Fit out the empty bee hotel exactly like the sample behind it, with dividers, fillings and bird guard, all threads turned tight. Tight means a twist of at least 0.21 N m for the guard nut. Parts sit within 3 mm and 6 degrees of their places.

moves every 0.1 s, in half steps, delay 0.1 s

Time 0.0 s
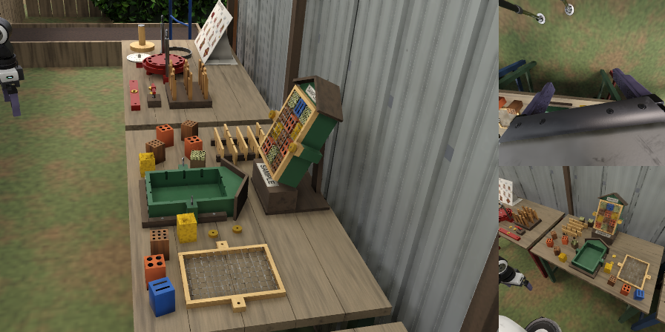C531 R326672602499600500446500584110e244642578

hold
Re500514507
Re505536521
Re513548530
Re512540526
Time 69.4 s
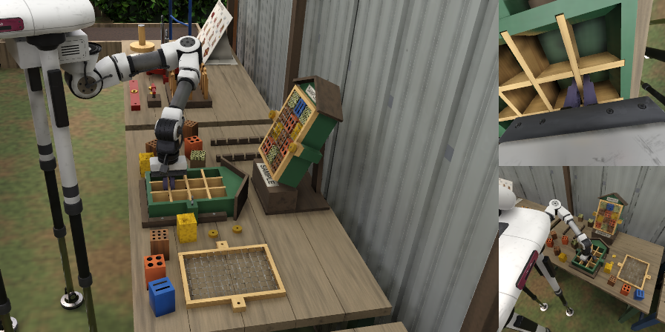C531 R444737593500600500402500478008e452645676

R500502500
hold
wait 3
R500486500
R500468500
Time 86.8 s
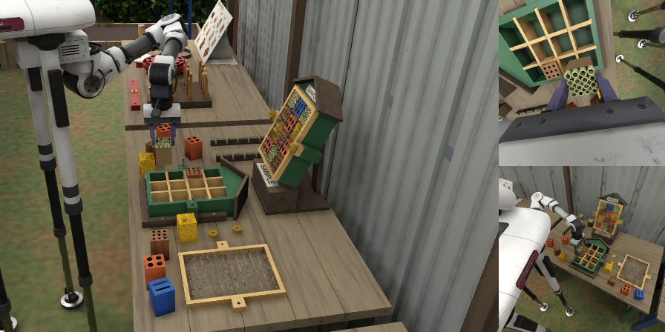C531 R438699601500600500402500482050e440632691

R491540430500494500500
R495542459
R497532482497498500500
R499518496
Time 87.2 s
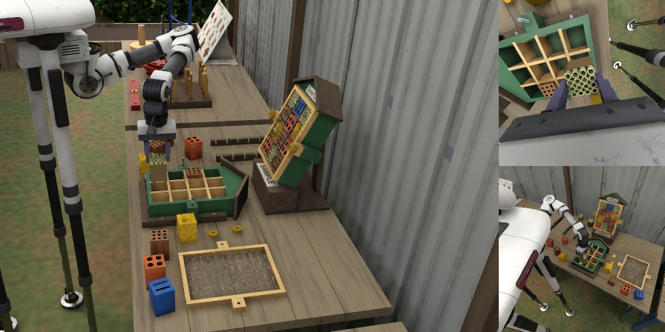C531 R436706592500600500402500479050e448636681

R500508500
hold
hold
hold
hold
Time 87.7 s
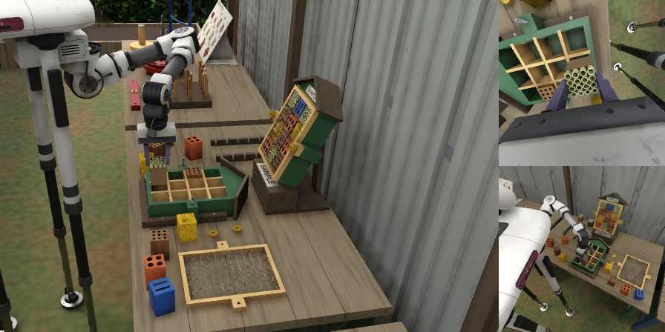C531 R436708591500600499402500479050e448638680

hold
R504516499506500508500
R508532497511500514500
R506532495510500513500
R503518498
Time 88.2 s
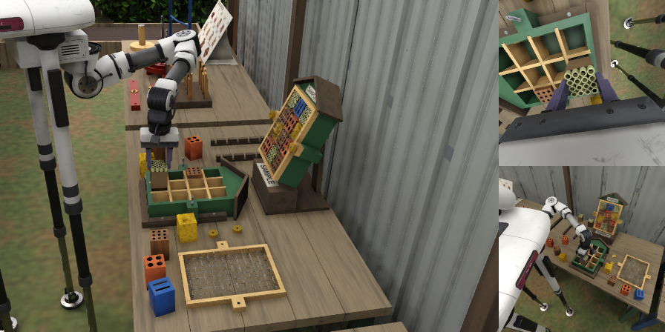C531 R437712591494600504403495478050e450640678

R503508498
R505504496
R503508498496500495500
R497514502494500492500
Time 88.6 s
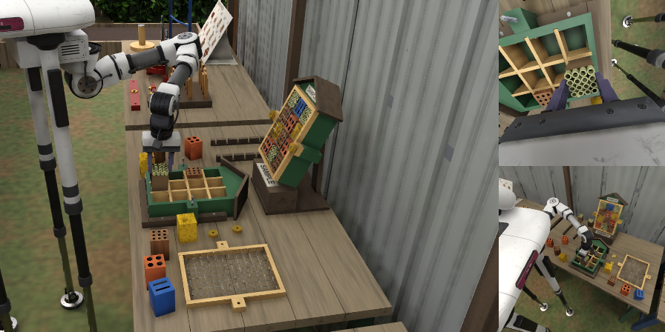C531 R438714590494600504402495478050e451641677

R491528504493500490500
R491540504494500492500
R495546504496500495500
R497546502499500498500
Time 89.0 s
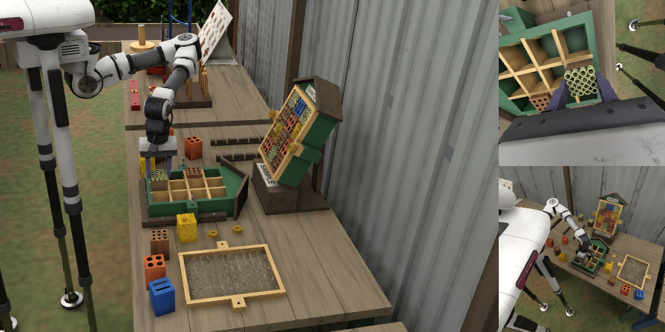C531 R437720591500600500402500478050e451643678

R498540501
R500530500
R500518500
R500510500
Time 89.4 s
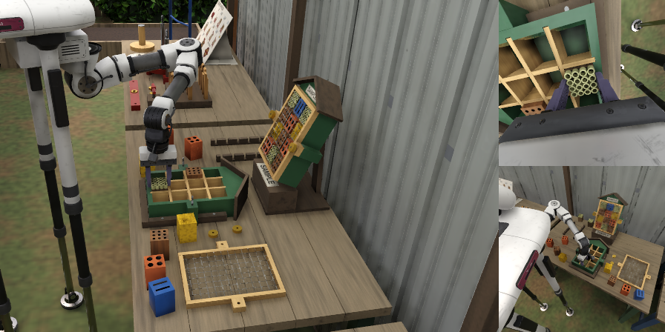C531 R437727591500600500402500478050e452646678

hold
hold
R500502500500500500513
hold
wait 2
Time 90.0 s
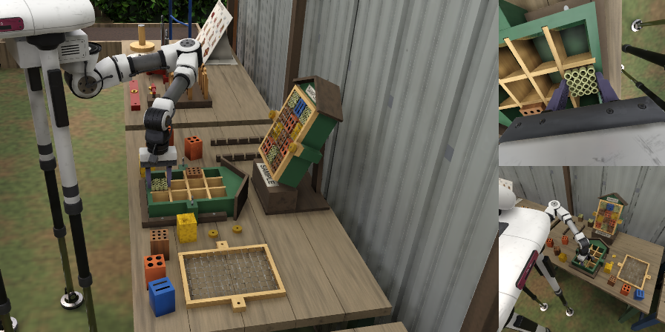C531 R437728591500600500402500478050e452647677

hold
hold
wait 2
R500486500
R499472496
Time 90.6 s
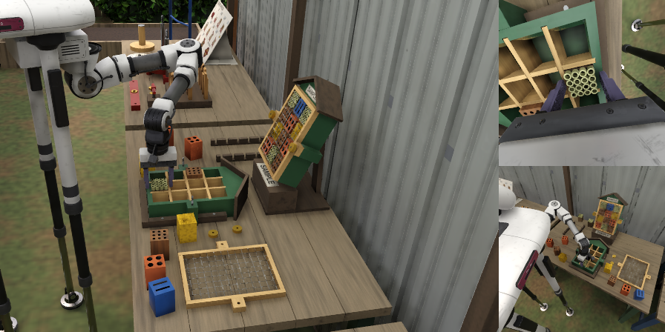C531 R437728591500600500402500478063e452647677

R504462475
R508462447500500500504
R512472419
R515482402500502500500
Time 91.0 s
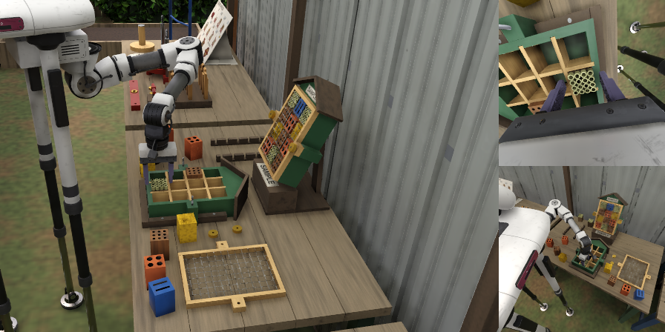C531 R438721584500600500402500478063e455644669

R516492394
R515496392500502500500
R515500392500502500500
R516502391500502500500
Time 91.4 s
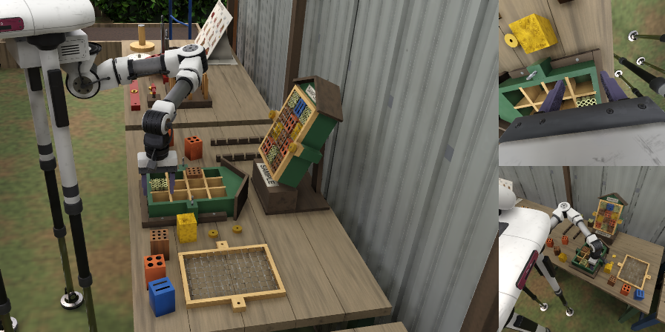C531 R441719565500600500402500479067e458645652

R518502393
R516502394500502500500
R515504402
R513506416499502498500
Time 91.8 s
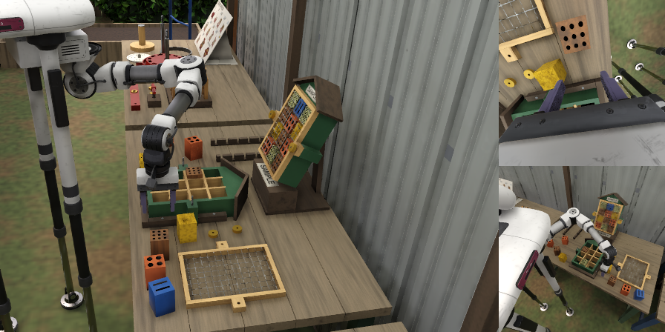C531 R444719543499600501402500481067e458648631

R510508440
R507508462
R504504482
R502502493
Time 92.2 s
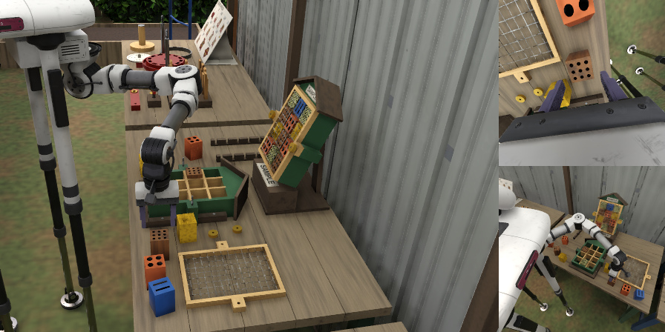C531 R446720529500600501402500482067e456650618

hold
R500500500
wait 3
R500512500
R502524499
